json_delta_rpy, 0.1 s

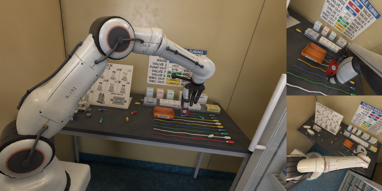R 561 -509 117, 0 0 -100, 99 -14 0, 69, tips 24 27 179, 32 118 179, 5 118 180, -18 123 173, -39 126 155. Base. Camera -233 -302 500, 92 4 -39, 8 -99 9

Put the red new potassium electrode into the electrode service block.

{"arm": {"position": {"x": 1.9, "y": 21.6, "z": 3.4}, "rotation": {"roll": 0.1, "pitch": 0.0, "yaw": -2.7}, "grip": 0.40}}
